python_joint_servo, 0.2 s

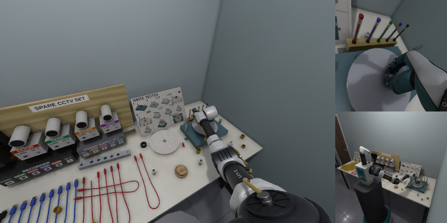R joints 33 32 52 4 -57 38, 535 -598 91, 1 -1 -100, 64 -77 2, 13, tips 15 33 124, 24 61 126, 7 61 125, -10 43 56, -22 42 51. Torso joints 423. Base. Camera 72 -45 738, 70 -35 -62, -45 -89 0
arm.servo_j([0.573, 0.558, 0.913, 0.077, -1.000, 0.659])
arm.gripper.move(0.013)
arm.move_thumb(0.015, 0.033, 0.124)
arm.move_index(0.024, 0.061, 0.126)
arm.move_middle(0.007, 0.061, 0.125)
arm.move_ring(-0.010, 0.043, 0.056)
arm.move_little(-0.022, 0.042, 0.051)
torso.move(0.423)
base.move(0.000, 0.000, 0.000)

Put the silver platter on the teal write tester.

arm.servo_j([0.572, 0.557, 0.912, 0.075, -0.998, 0.660])
arm.gripper.move(0.000)
arm.move_thumb(0.016, 0.051, 0.118)
arm.move_index(0.022, 0.052, 0.122)
arm.move_middle(0.006, 0.052, 0.122)
arm.move_little(-0.021, 0.041, 0.051)
